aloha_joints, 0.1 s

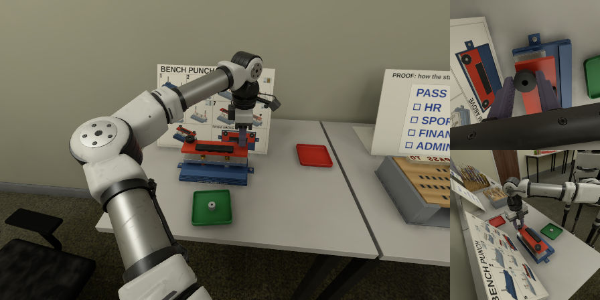R joints -45 104 84 88 76 96 44, 789 -5 115, 1 -1 -100, -100 -2 -1, 31. Torso joints 494. Base. Head 5 40. Camera 255 7 515, 76 6 -64, 8 -100 0
[-0.791, 1.822, 1.458, 1.541, 1.321, 1.677, 0.772, 0.28, 0.494, 0.000, 0.000, 0.000, 0.080, 0.699]

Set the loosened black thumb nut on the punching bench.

[-0.793, 1.858, 1.496, 1.535, 1.282, 1.647, 0.245, 0.20, 0.494, 0.000, 0.000, 0.000, 0.079, 0.699]
